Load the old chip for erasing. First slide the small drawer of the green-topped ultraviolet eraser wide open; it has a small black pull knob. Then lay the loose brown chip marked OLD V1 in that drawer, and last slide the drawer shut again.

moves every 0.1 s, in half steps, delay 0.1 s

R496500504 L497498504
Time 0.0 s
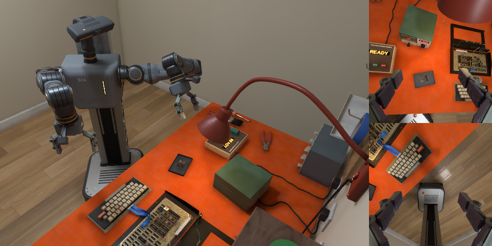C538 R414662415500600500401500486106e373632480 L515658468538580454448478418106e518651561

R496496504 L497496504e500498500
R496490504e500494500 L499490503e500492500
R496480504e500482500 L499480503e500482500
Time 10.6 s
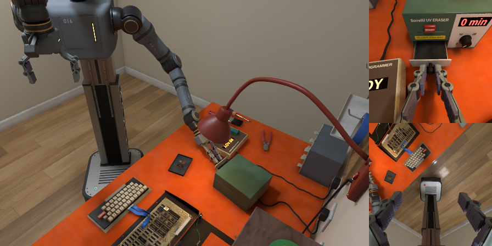C538 R414592414500600500401500486106e373563480 L548724472556562445430500429016e489648567

L447496551
L464496536
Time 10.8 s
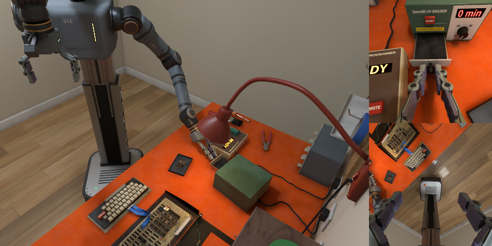C538 R414592415500600500401500486106e373563480 L543724477556562445430500429016e489646573

L477496521500500500500
L488496513500500500524
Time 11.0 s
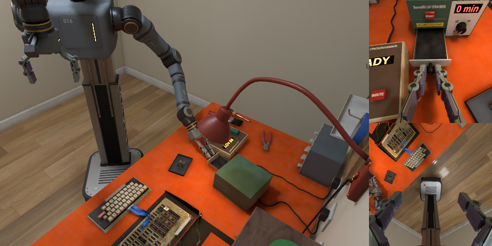C538 R414592415500600500401500486106e373563480 L541724479556562445429500429016e489645576

hold
hold
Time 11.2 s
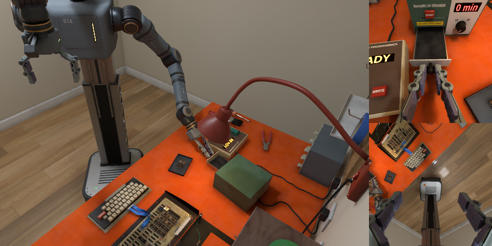C538 R414592414500600500401500486106e373563480 L540724480556562445430500429017e489645577

hold
hold
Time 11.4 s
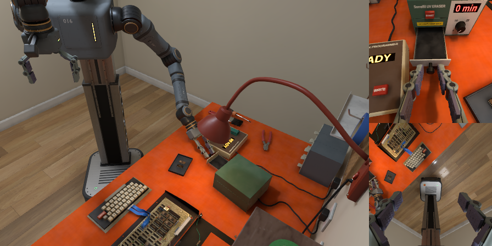C538 R414592415500600500401500486106e373563480 L540724480556562445430500429035e489644578

hold
hold
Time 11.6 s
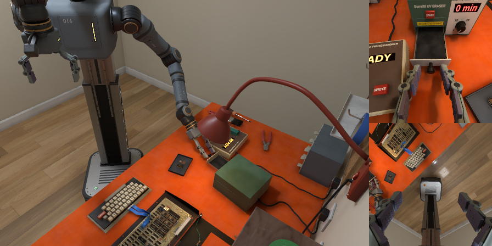C538 R414592415500600500401500486106e373563480 L540724480556562445430500429040e489644578

hold
L496496502
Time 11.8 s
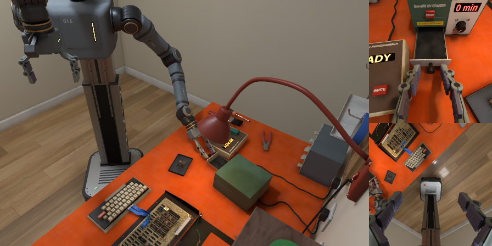C538 R414592415500600500401500486106e373563480 L540724480556562445430500429040e489644578

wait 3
L493490508499504498500
L487480513501510497500
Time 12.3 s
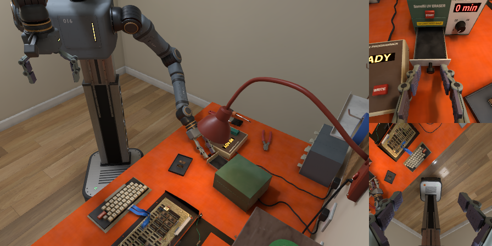C538 R414592415500600500401500486106e373563480 L540724480556562445429500429040e489644578

L476466519503526492500
L465458520505544488500
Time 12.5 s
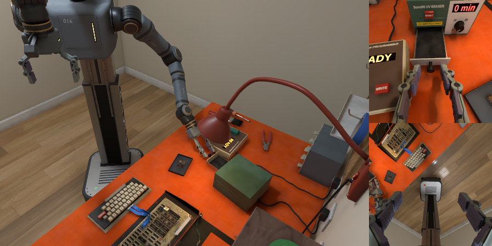C538 R414592414500600500401500486106e373563480 L539723481555562443428501431040e489643579

L456460515509564487500
L449466510512578485500
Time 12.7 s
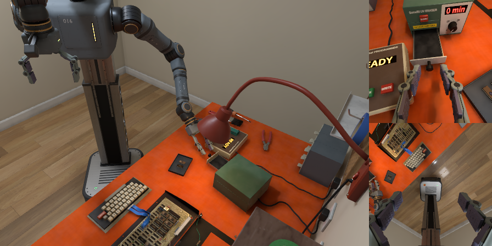C538 R414592415500600500401500486106e373563480 L537720482550561439421504439040e492639582

L445474503516586487500
L440478497517590489500
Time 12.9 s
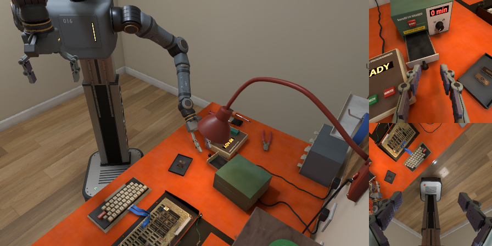C538 R414592415500600500401500486106e373563480 L533717483540561431411509456040e497633584

L432482489518594495500
L424486487515594504500
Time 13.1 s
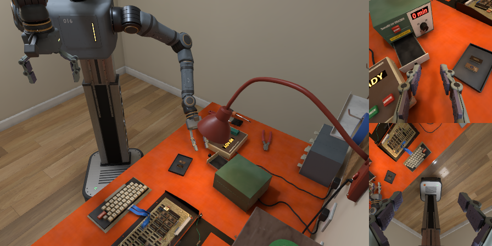C538 R414592415500600500401500486106e373563480 L529716482525563427403513478040e502626584

L417494486513588513500
L416500489510580520500
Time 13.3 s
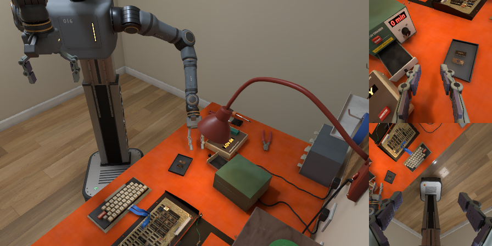C538 R414592415500600500401500486106e373563480 L523715481507566425401513502040e505622582

L425506493507562523500
L440508497505546520500
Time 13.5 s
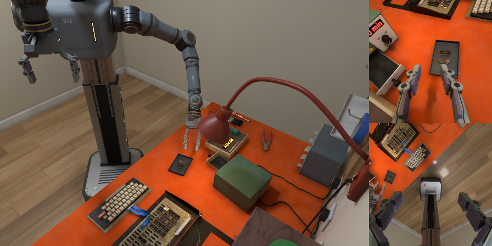C538 R414592415500600500401500486106e373563480 L517715480489568428403508523040e506621580

L459506498503528514500
L477502498502514508500
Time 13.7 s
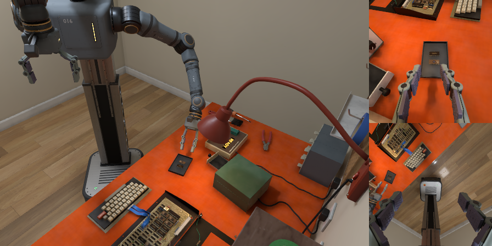C538 R414592415500600500401500486106e373563480 L513716479476568431406502534040e505625579

L489498501
hold
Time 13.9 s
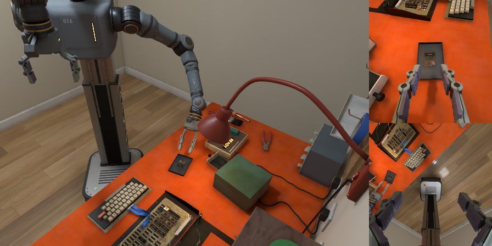C538 R414592415500600500401500486106e373563480 L511717479472568432407500538040e504627578

hold
hold
L497504495500502500500
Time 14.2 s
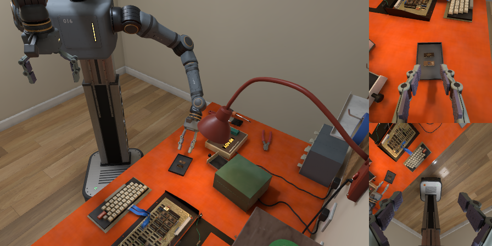C538 R414592415500600500401500486106e373563480 L511717479472568432408500538040e504627578

L496514487
L493530472500504500500
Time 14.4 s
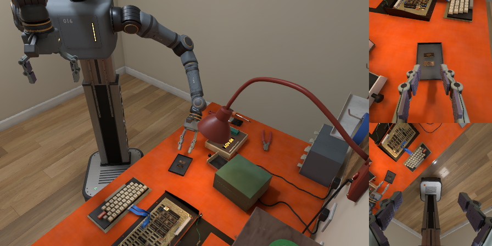C538 R414592415500600500401500486106e373563480 L511717479472568432408500538040e504628578

L488542463500504500500
L485544461500504500500
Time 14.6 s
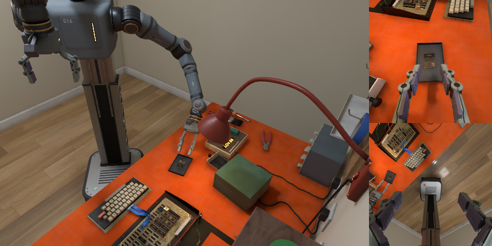C538 R414592415500600500401500486106e373563480 L511719477471568433408500539040e502631577

L482542464500504500500
L484530472
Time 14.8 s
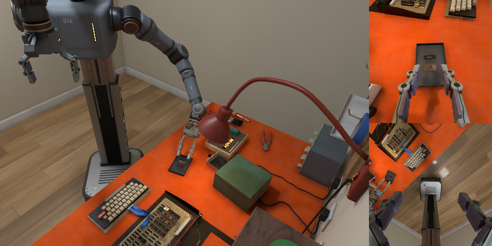C538 R414592415500600500401500486106e373563480 L510723474470568433409500540040e498637574

L488518481
L493508490
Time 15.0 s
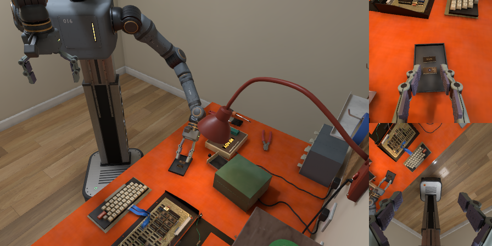C538 R414592414500600500401500486106e373563480 L509726471469568433409499541040e495642571

hold
hold
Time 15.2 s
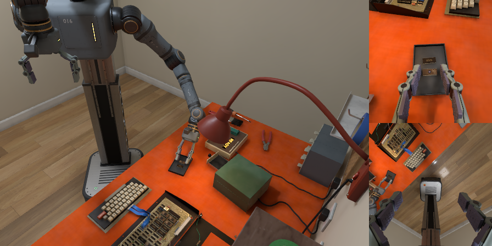C538 R414592415500600500401500486106e373563480 L508727470469568433409499541040e494643569

hold
L498498501500500500486
hold
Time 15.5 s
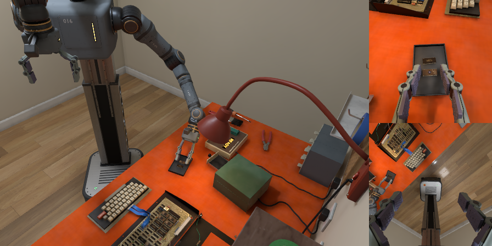C538 R414592415500600500401500486106e373563480 L508727470469568433409500541040e493643569

hold
hold
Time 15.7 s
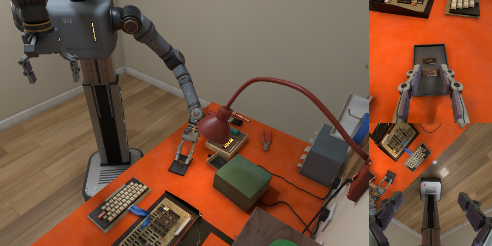C538 R414592415500600500401500486106e373563480 L508727470469568433409499541038e493644569

L497496504
hold
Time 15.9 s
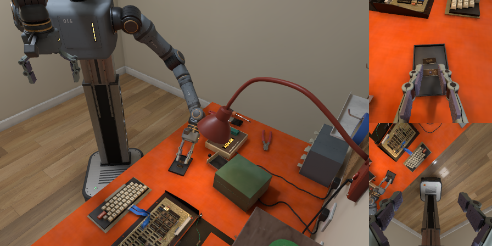C538 R414592415500600500401500486106e373563480 L508727470469568433409499541031e493644569

L499494503499500498500
L505480502496496497495
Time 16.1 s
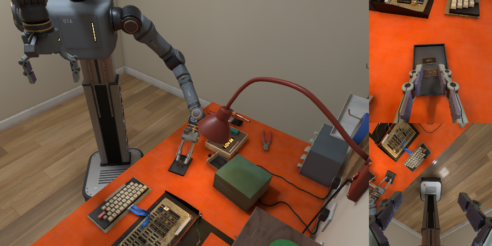C538 R414592415500600500401500486106e373563480 L508727470469568433409499541031e493643569

L515462499493492495500
L534440496483478493500
